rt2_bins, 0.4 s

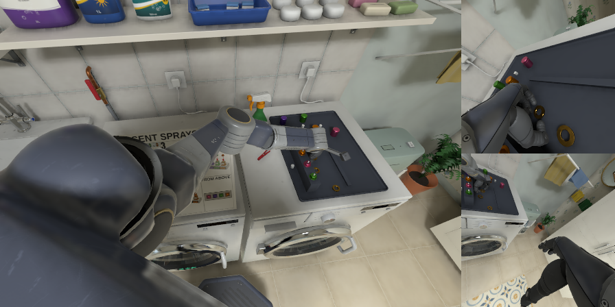R 343 -343 255, 0 0 -100, 100 0 0, 96, tips 15 -12 123, 21 106 124, 4 106 125, -13 107 122, -28 104 102. L 698 98 0, 0 0 -100, -100 -6 0, 21, tips 17 -22 107, 17 -72 107, 6 -44 74, -10 -40 66, -22 -39 60. Base. Head 39 52. Camera 91 46 676, 48 39 -79, 63 -78 0

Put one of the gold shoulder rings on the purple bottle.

0 128 128 128 128 128 128 0 128 128 128 128 128 128 128 128 128 128 128 128 128 128 128 128 128 127 128 128 128 218 129 124 129 129 132 128 128 128 128 128 128 128 128 128 128 128 128 128 128 128
